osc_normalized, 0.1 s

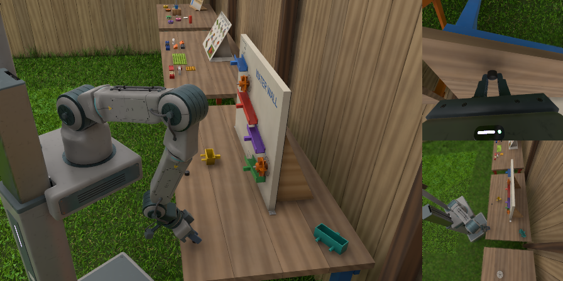R 227 -315 37, 53 -22 -82, 34 94 -3, 21. Base. Camera -401 -986 967, 61 60 -52, 71 -71 2

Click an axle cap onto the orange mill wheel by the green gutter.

[0.056, 0.011, 0.048, -0.093, 0.020, 0.121, 1.00, 0.000, 0.000, 0.000]
